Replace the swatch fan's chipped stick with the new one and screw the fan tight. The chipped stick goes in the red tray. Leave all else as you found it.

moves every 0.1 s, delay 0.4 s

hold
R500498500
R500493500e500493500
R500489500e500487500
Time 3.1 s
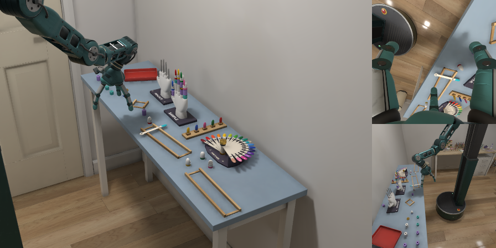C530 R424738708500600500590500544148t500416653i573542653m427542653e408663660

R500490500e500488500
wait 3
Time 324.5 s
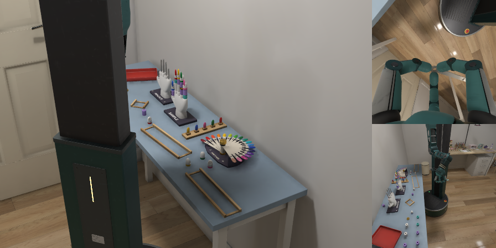C530 R389741695500600500445500416013t500485636i513508636m487507636e432682640

B500500573
B500500570
B500500567
B500500563
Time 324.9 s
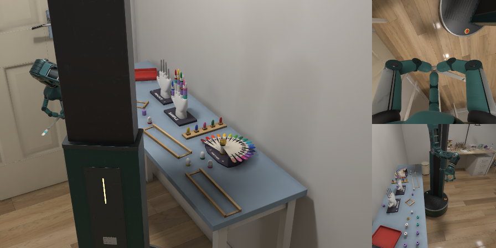C530 R371741681500600500467500406013t500485636i513508636m487507636e426682638

B500500559
B500500556
B500500552
B500500547
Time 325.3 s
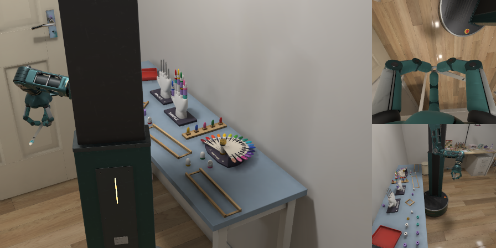C530 R358741666500600500487500401013t500485636i513508636m487507636e421682635

B500500542
B500500538
B500500534
B500500529
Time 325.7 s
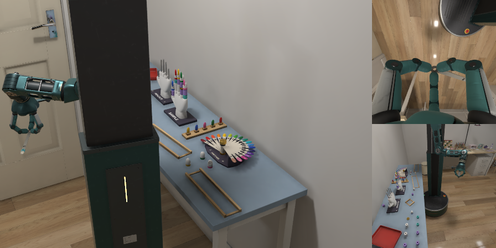C530 R350741652500600500504500400013t500485636i513508636m487507636e417682632

R500500501 B500500523
B500500518
R501500501500501500500 B500500513
B500500509
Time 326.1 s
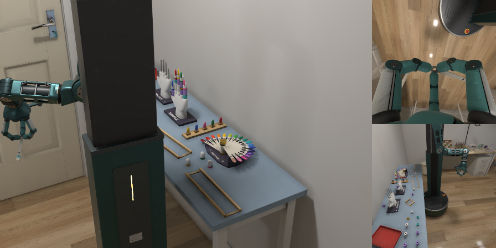C530 R346741642500600500515500401013t500485636i513508636m487507636e415682630

hold
B505500500
B514500499
B524500500
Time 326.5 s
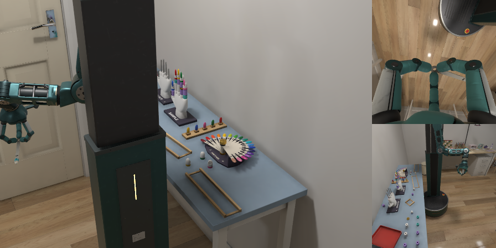C530 R345741638500600500519500402013t500485636i513508636m487507636e414682628

R498501503 B532500500
B541500500
B549500500
B555500500
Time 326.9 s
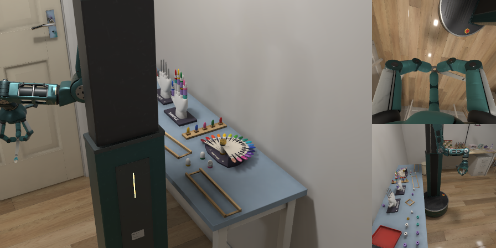C530 R343741640500600500519500402013t500485636i513508636m487507636e413682631

B560500500
B564500500
B567500500
B569500501
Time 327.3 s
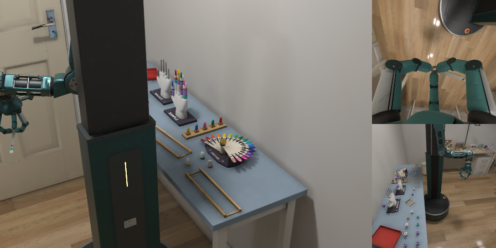C530 R334741657500600500519500402013t500485636i513508636m487507636e404682645

B569500501
B567500500
B564500500
B560500500
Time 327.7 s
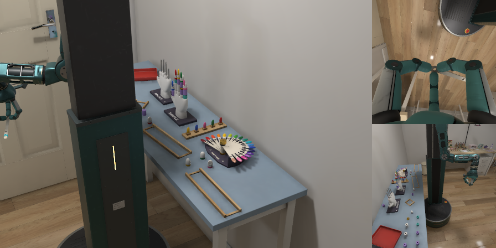C530 R322741679500600500519500402013t500485636i513508636m487507636e391682670

B554500500
B548500500
B541500501
B532500501
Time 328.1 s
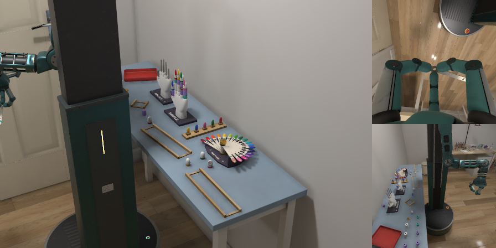C530 R306741708500600500519500402013t500485636i513508636m487507636e377682695

B523500500
B514500500
B505500499
B501500495
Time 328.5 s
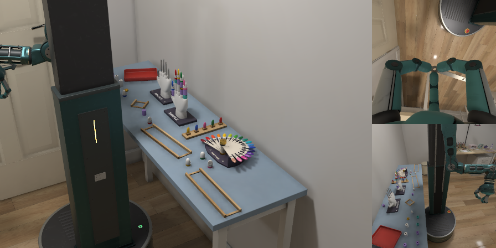C530 R297741724500600499519499402013t500485636i513508636m487507636e367682714

B502500489
B504500482
B506500475
B507500468
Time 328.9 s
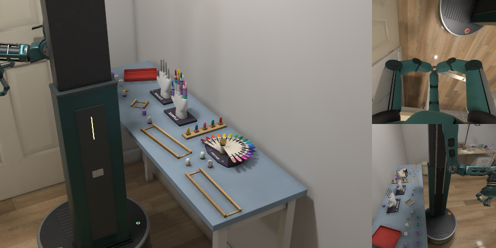C530 R294741730500600499519499402013t500485636i513508636m487507636e363682720

R500500502 B509499461
B510499456
B512499451
B513499446
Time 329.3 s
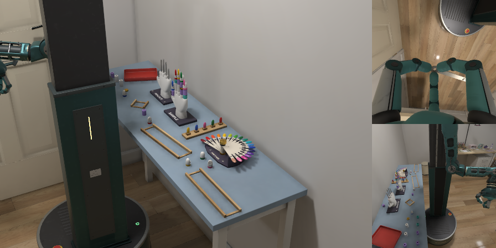C530 R295741736500600500513500401013t500485636i513508636m487507636e363682723

B514499440
B514499436
B516499432
R501500500 B517499428
